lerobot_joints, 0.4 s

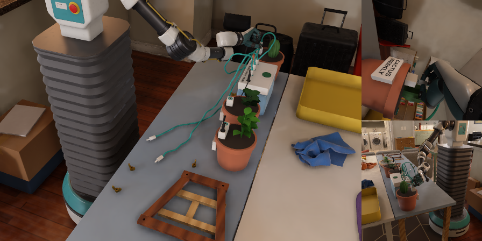R joints 0 44 58 -71 -20 54, 444 -659 971, 20 -92 -34, 98 16 15, 0, tips 13 37 105, 19 58 108, 7 45 62, -11 43 56, -22 42 51. Torso joints 451. Base. Camera -1251 -876 1844, 73 27 -63, 37 -93 2
{"j1.pos": 0.1, "j2.pos": 43.8, "j3.pos": 58.5, "j4.pos": -71.1, "j5.pos": -19.8, "j6.pos": 53.7, "grip.pos": 0, "thumb_x.pos": 13.0, "thumb_y.pos": 36.6, "thumb_z.pos": 104.9, "index_x.pos": 18.6, "index_y.pos": 57.5, "index_z.pos": 107.8, "middle_x.pos": 6.6, "middle_y.pos": 45.0, "middle_z.pos": 62.2, "ring_x.pos": -10.6, "ring_y.pos": 42.7, "ring_z.pos": 56.0, "little_x.pos": -22.1, "little_y.pos": 41.8, "little_z.pos": 50.5, "t1.pos": 451.0, "forward.pos": 0.0, "left.pos": 0.0, "turn_left.pos": 0.0}

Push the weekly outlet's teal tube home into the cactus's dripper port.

{"j1.pos": 0.7, "j2.pos": 43.7, "j3.pos": 54.7, "j4.pos": -82.0, "j5.pos": -18.9, "j6.pos": 66.3, "grip.pos": 0, "thumb_x.pos": 21.7, "thumb_y.pos": 62.7, "thumb_z.pos": 85.7, "index_x.pos": 24.5, "index_y.pos": 30.5, "index_z.pos": 86.7, "middle_x.pos": 6.6, "middle_y.pos": 44.9, "middle_z.pos": 62.3, "ring_x.pos": -10.8, "ring_y.pos": 42.8, "ring_z.pos": 56.1, "little_x.pos": -22.3, "little_y.pos": 41.7, "little_z.pos": 50.7, "t1.pos": 450.6, "forward.pos": -0.2, "left.pos": 0.2, "turn_left.pos": 0.0}
